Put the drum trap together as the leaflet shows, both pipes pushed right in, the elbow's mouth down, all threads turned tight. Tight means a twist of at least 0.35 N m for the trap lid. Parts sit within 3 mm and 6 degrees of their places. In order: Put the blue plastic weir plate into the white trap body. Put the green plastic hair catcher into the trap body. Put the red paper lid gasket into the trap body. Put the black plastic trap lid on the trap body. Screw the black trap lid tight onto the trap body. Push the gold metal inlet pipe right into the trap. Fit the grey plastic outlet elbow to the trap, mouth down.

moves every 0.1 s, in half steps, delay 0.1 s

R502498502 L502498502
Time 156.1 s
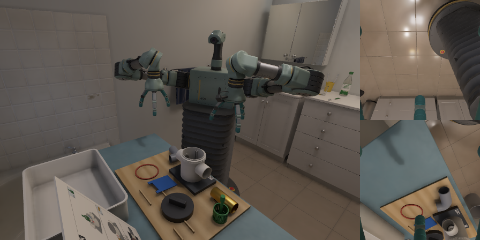C523 R469583481500600500592500460142t500418647i571541647m429541647e421547527 L554581440500600500408500539142t500582647i571459647m429459647e623537437

R502494502 L502494502
R502482502e500486498 L502482502e498486500
R502466502e500468498 L502466502e498470500
R502446502e502452498 L500448502e496452500
R502436502e502442498 L500436504e496442500
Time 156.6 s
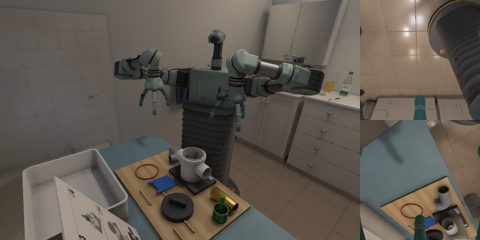C523 R469580481500600500592500460142t500418647i571541647m429541647e421543527 L554578439500600500408500539142t500582647i571459647m429459647e623534437

R502434502e502440498 L502434502e496440500
R502436502e502442498 L502436502e498442500
R500444502e500448498 L502444502e498448498
R500444502e500446498 L502444502e498446498
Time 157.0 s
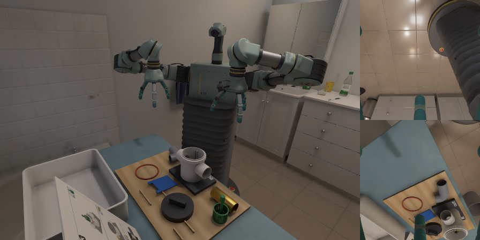C523 R469571481500600500592500460142t500418647i571541647m429541647e421535527 L554569440500600500408500539142t500582647i571459647m429459647e623526438

R500440502e500442498 L502440502e496442498
R502436502e500440498 L500436502e498440498
R502436502e502438498 L500436502e496438500
R502440502e500444496 L500440502e496444498
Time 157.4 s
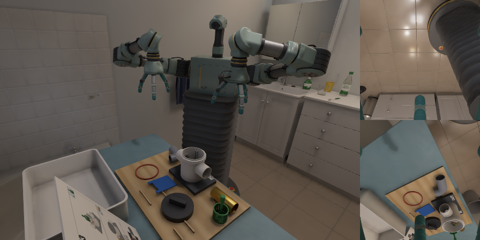C523 R469561481500600500592500460142t500418647i571541647m429541647e421524527 L554559439500600500408500539142t500582647i571459647m429459647e623515438

R502454502e498452496 L502454502e498452496
R502470502 L502470502
hold
hold
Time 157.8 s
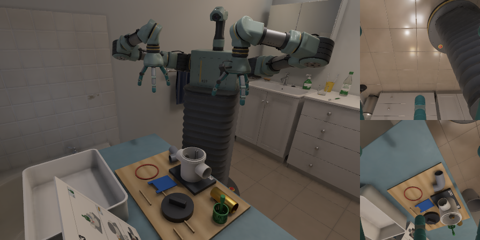C523 R469554481500600500592500460142t500418647i571541647m429541647e421518527 L554552439500600500408500539142t500582647i571459647m429459647e623509437

hold
hold
hold
B501502499
B503507497
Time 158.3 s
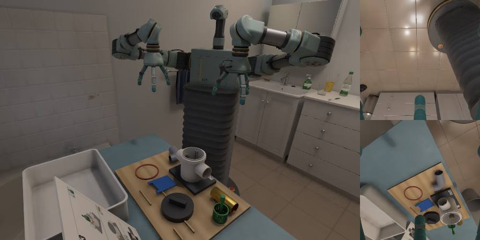C523 R469554481500600500592500460142t500418647i571541647m429541647e421518527 L554552439500600500408500539142t500582647i571459647m429459647e623509437

B506516493
B510527490
B514536486
B518544483
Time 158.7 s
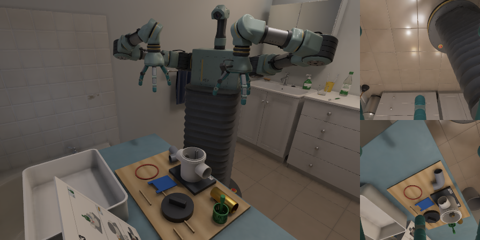C523 R471554479501600500591499459142t500418647i571541647m429541647e425518525 L556552436501600500409501541142t500582647i571459647m429459647e626509432

B521551480
B523557477
B525561475
B527565474
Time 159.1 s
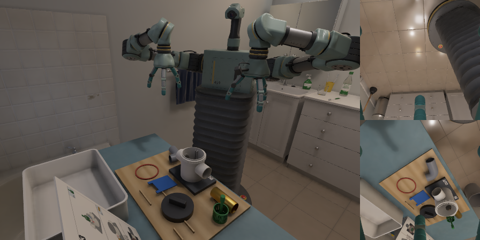C523 R485554465500600500588500453142t500418647i571541647m429541647e443518514 L567552417500600500412500547142t500582647i571459647m429459647e636509406

B527567474
B527567473
B527566474
B526563475
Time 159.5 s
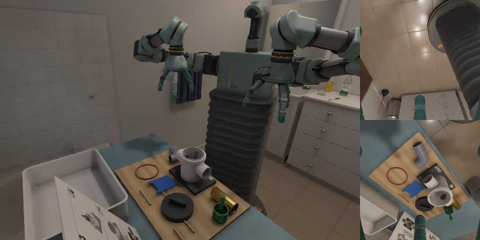C523 R499554450500600500584500446142t500418647i571541647m429541647e461518501 L577552395500600500415500553142t500582647i571459647m429459647e645509379

B524559476
B522554478
B520548481
B517541484
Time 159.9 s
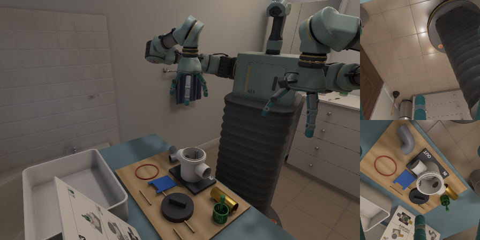C523 R509554436500600500581500441142t500418647i571541647m429541647e472518492 L584552377500600500419500558142t500582647i571459647m429459647e650509361

B513533487
B509523490
B505513495
hold
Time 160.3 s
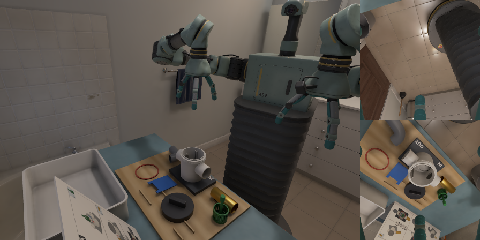C523 R516554426500600501578500438142t500418647i571541647m429541647e481518484 L588552364500600500421500562142t500582647i571459647m429459647e653508345

hold
hold
hold
hold
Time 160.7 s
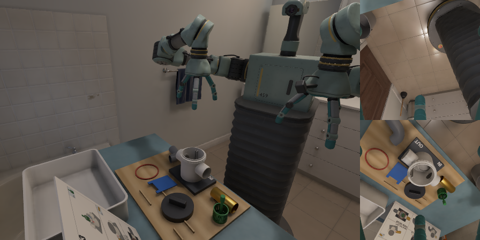C523 R515554428500600500578500438142t500418647i571541647m429541647e481518484 L587552365500600500421500562142t500582647i571459647m429459647e653508345

hold
hold
hold
hold
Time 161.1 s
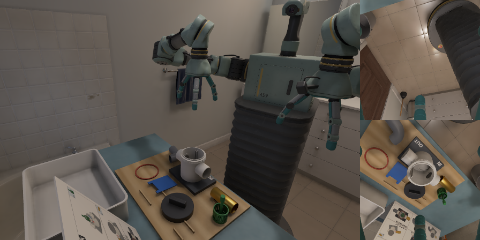C523 R515554427500600500578500438142t500418647i571541647m429541647e481518484 L588552364500600500421500562142t500582647i571459647m429459647e653509345

hold
hold
hold
R493514489500488502500t500502500i498499500m502499500 L481502511506504504500t500497500i498501500m502501500
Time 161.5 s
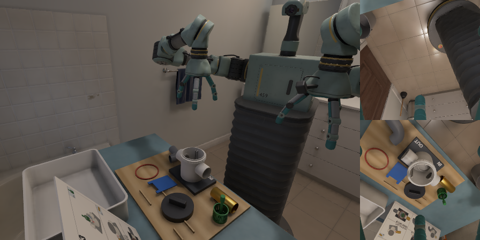C523 R515554427500600500578500438142t500418647i571541647m429541647e481518484 L587552365500600500421500562142t500582647i571459647m429459647e653509345

R480534474498472502500t500511500i491495500m509495500 L458506525511508509500t500489500i490506500m510506500
R461564453498452504500t500512500i490494500m510494500 L423510542519514515500t500488500i490506500m510506500
R447586436496436506500t500511500i491495500m509495500 L395516556522518522500t500490500i490506500m510506500
R436602423495424508500t500507499i491495499m509495499 L373518565528522526500t500493500i491505500m509505500
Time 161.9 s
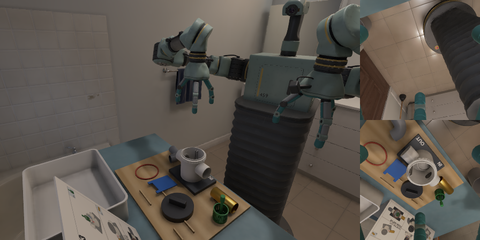C523 R512560422499600499587500451126t500429647i562536647m438536647e481521482 L580553369495600506424492565126t500571647i562464647m438464647e646512344

R430610419495418510500t500506500i491495500m509495500 L364520572530524528500t500494500i490506500m510506500
R428614414495414512500t500505500i491495500m509495500 L364520572530524530500t500495500i490505500m510505500
R428616414497412514500t500506500i491495500m509495500 L373520569528522530500t500494500i490505500m510505500
R430616415497412514500t500507500i496498500m504498500 L395516558522518528500t500493500i490506500m510506500
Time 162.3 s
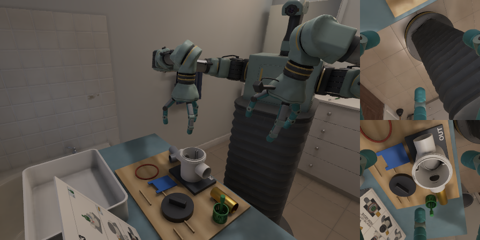C523 R502575411496600497599503487108t500436647i553531647m447531647e481526478 L561556378485597521434474571107t500564647i552470647m448470647e634519345

R430614415499412514500t500508500i496498500m504498500 L420512544516512521500t500492500i490506500m510506500
R432610417499416514500t500499500i496497500m504497500 L454506527511508515500t500492500i490506500m510506500
R436604421499420514500t500510500i481489498m519489498 L479502514t500492500i490506500m510506500
R447586434499434512500t500502500i499500500m501500500 Lt500492500i490506500m510506500
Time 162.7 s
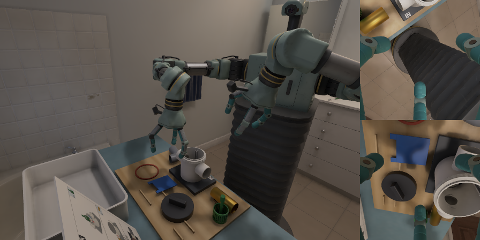C523 R489596396492599493592510538094t500442647i546527647m454527647e483536468 L546559387475591533445459572081t500554647i539477647m461477647e624527347

R460566449499448510500t500504500i498499500m502499500 Lt500492500i489506500m511506500
R476538470500468506500t500499500i509505501m491505501 Lt500489500i489506500m511506500
R489518485 Lt500488500i490506500m510506500
Lt500488500i495503500m505503500
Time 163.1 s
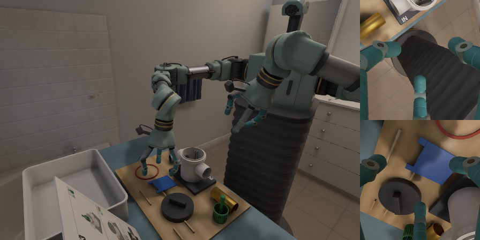C523 R482606388489599491578514561085t500446647i542525647m458525647e485540464 L545559387474591534446457572059t500545647i529483647m471483647e624528347

Lt500487500i496503500m504503500
Li499501499m501501499
Lt500492497i488507495m512507495
Lt500496500i499501500m501501500
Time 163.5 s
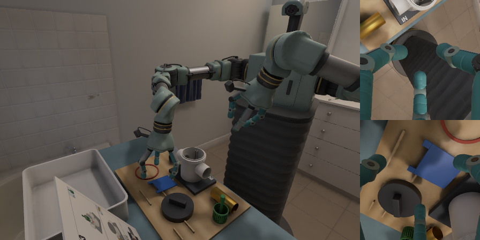C523 R482607387489599491576514563091t500446647i546527647m454527647e485540463 L545559387474591534445457572038t500529647i522487647m478487647e624528346

Lt500492498i492504497m508505497
R504496502 L504496502t500485495i485509492m515509492
R506494502 Lt500500501i504498501m496498501
hold
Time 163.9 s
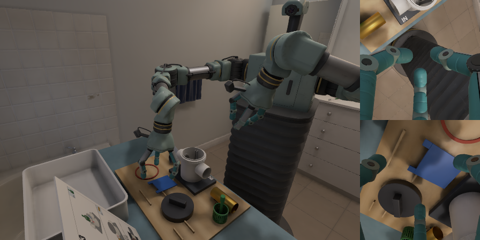C523 R482607387489599491577514563091t500446647i546527647m454527647e485540463 L545559387474591534445457572011t500517643i510494641m490494641e624528346

R504494502 L504496502
Lt500503501
hold
hold
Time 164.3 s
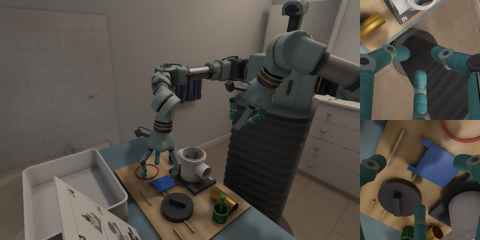C523 R482606387489599491577514563091t500446647i546527647m454527647e485540463 L545559387474591534445457572033t500525647i521488646m479488646e624528346

R504514506502500504500
R505534508502500506500
R505556510
R506564506502500504500
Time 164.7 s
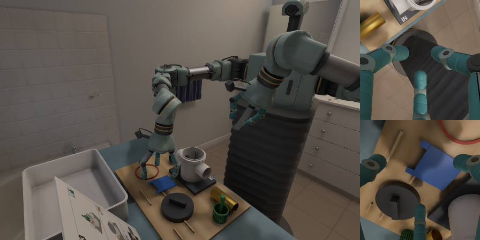C523 R482611388487599491576516563091t500446647i546527647m454527647e485542463 L545559387474591534445457572034t500525647i522488646m478488646e624528346

R504564504
R504554502
R502536502
R504518502
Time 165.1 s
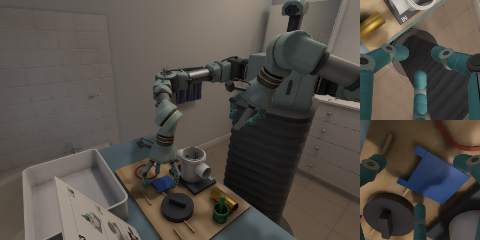C523 R483620389486599492576516563091t500446647i546527647m454527647e486548463 L545559387474591534445458572034t500525647i522488646m478488646e624528346

hold
hold
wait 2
Rt500508500i494496500m506496500
Rt500512500i491495500m509495500
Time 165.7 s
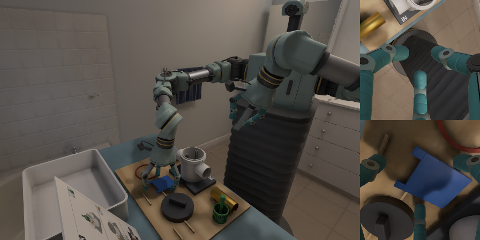C523 R483621389486599492576516563091t500446647i546527647m454527647e486548463 L545559387474591534445458572034t500525647i522488646m478488646e624528346

Rt500512499i490494499m510494499
Rt500506500
Rt500509498i489493497m511493497
Rt500503500i497499500m503499500
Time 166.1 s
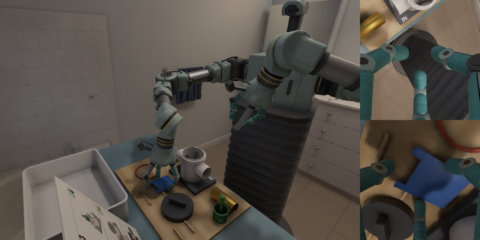C523 R483621389486599492576516563067t500459647i536521646m464521646e486548463 L545559387474591534445457572034t500525647i522488646m478488646e624528346

Rt500508498i489494498m511494498
Rt500519495i477487492m523487492
Rt500499501i501501501m499501501
hold
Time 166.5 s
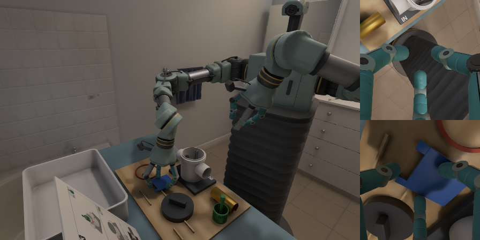C523 R483621389486599492576516563034t500473643i521512643m479512643e486548463 L545559387474591534445457572034t500525647i522488646m478488646e624528346

hold
hold
hold
hold
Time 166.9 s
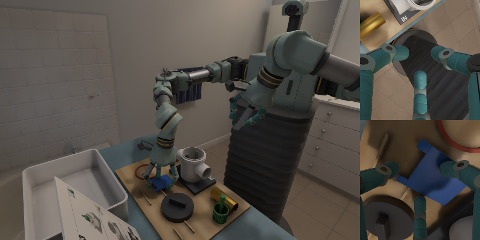C523 R483621389486599492576516563058t500462647i532518646m468519647e486548463 L545559387474591534445458572034t500525647i522488646m478488646e624528346

R502492500t500496500i505502500m496502500
R502486502t500488500i514508500m489506500
R498484504498504500500t500484500i517510500m486508500
R495488510496506500500i512507500
R491492513496508500500i505503500
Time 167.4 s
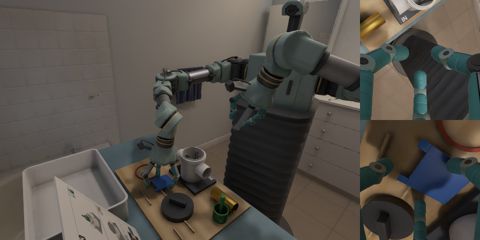C523 R483620389486599492576516563079t500452647i542524647m459524647e486548463 L545559387474591534445457572034t500525647i522488646m478488646e624528346

R491496513496508500500
R493502512496506500500
R498508506
R500512502
